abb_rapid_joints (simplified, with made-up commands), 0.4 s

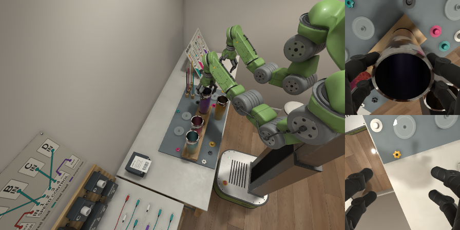R joints 39 -23 82 59 108 162 86, 379 -443 263, 0 0 -100, 96 -29 0, 77, tips 19 -47 146, 18 46 146, -18 46 146, -18 -47 147. L joints -45 19 59 26 47 -130 136, 462 -177 243, 0 0 -100, -72 -70 0, 60, tips 19 38 146, 18 -37 146, -18 -37 146, -18 38 146. Torso joints 830. Base. Camera 359 565 1022, 27 -52 -81, -93 -35 -8
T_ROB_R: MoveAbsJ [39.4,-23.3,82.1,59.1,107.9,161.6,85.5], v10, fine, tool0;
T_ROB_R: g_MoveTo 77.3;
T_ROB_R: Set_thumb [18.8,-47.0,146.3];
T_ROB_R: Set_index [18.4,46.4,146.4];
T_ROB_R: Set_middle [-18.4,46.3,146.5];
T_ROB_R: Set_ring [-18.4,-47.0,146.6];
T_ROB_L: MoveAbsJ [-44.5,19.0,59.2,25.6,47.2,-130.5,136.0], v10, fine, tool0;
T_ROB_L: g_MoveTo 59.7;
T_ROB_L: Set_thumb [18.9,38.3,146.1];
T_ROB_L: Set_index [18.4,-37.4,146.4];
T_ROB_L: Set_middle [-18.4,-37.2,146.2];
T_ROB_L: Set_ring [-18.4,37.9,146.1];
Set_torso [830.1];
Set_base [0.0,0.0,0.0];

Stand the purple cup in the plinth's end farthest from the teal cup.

T_ROB_R: g_MoveTo 77.6;
T_ROB_R: Set_thumb [18.8,-46.8,146.3];
T_ROB_R: Set_index [18.4,46.0,146.3];
T_ROB_R: Set_middle [-18.4,46.5,146.4];
T_ROB_R: Set_ring [-18.4,-47.4,146.5];
T_ROB_L: MoveAbsJ [-44.5,18.6,56.6,26.7,45.1,-127.3,133.9], v50, fine, tool0;
T_ROB_L: g_MoveTo 44.8;
T_ROB_L: Set_thumb [18.4,17.5,141.4];
T_ROB_L: Set_index [20.4,-5.5,137.4];
T_ROB_L: Set_middle [-16.4,-7.2,138.2];
T_ROB_L: Set_ring [-16.4,6.9,138.1];
Set_base [0.1,0.0,0.0];
